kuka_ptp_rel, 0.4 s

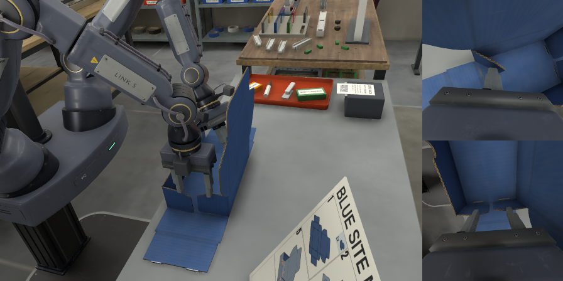R joints -26 48 -14 94 -13 44 -64, 487 -76 83, 1 1 -100, 100 -1 1, 62. L joints 7 42 4 116 3 -5 -34, 509 141 49, 47 -31 -83, -40 -91 11, 0. Torso joints 433. Base. Camera 750 -603 618, -30 77 -57, 95 30 -9

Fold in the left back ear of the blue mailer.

R: PTP_REL {A1 -0.07, A2 0.02, A3 -0.02, A4 0.00, A5 -0.01, A6 0.01, A7 0.07}
R: GRIP(63.9)
L: PTP_REL {A1 -21.97, A2 3.50, A3 -18.97, A4 -3.08, A5 9.32, A6 1.67, A7 2.42}
